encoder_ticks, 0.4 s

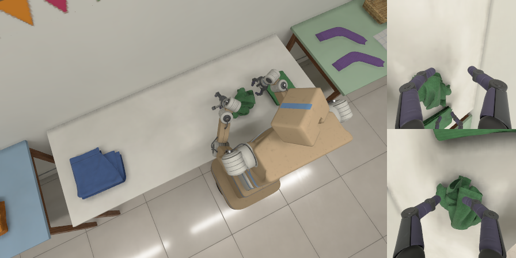R joints 19 -10 -5 102 -17 -106 -158, 445 -171 129, 27 8 -96, -96 1 -27, 43, tips 0 -30 146, 0 29 146. L joints 22 -2 -28 116 -23 -109 -131, 436 117 207, 53 0 -85, 85 1 53, 66, tips 0 41 146, 0 -41 147. Torso joints 568. Base. Camera -77 506 1512, 30 -12 -94, -43 -90 -2
2269,1937,1992,3206,1858,840,249,43,0,-30,146,0,29,146,2299,2021,1725,3373,1791,803,563,66,0,41,146,0,-41,147,568,0,0,2048

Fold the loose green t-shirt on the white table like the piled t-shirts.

2271,1934,2011,3192,1858,842,233,43,0,-30,146,0,30,146,2299,2021,1725,3374,1791,803,563,66,0,42,146,0,-41,146,568,0,0,2048
